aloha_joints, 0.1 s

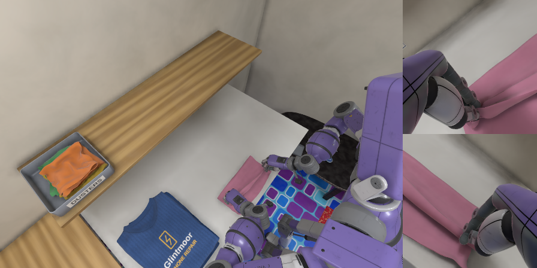R joints 72 59 -107 136 -16 -70 97, 341 -133 810, 17 6 -98, 97 16 18, 0, tips 13 56 118, 21 46 122, 4 60 128, -13 49 121. L joints 86 50 -115 130 -8 -71 103, 388 108 811, 18 -6 -98, -97 16 -19, 0, tips 14 -37 124, 21 -49 125, 6 -49 125, -13 -47 122. Torso joints 451. Base. Camera 304 435 1826, 36 -42 -83, -76 -65 0
[1.498, 0.873, -2.014, 2.267, -0.133, -1.233, 1.794, 0.00, 0.014, -0.037, 0.124, 0.021, -0.049, 0.125, 0.006, -0.049, 0.125, -0.013, -0.047, 0.122, 1.251, 1.033, -1.869, 2.381, -0.272, -1.228, 1.689, 0.00, 0.013, 0.056, 0.118, 0.021, 0.046, 0.122, 0.004, 0.060, 0.128, -0.013, 0.049, 0.121, 0.451, 0.000, 0.000, 0.000]

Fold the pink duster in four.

[1.495, 0.874, -2.015, 2.271, -0.137, -1.237, 1.794, 0.00, 0.017, -0.056, 0.115, 0.020, -0.044, 0.121, 0.005, -0.051, 0.123, -0.013, -0.057, 0.122, 1.252, 1.033, -1.869, 2.382, -0.271, -1.228, 1.689, 0.00, 0.017, 0.055, 0.116, 0.021, 0.047, 0.120, 0.004, 0.053, 0.122, -0.013, 0.056, 0.122, 0.451, 0.000, 0.000, 0.000]
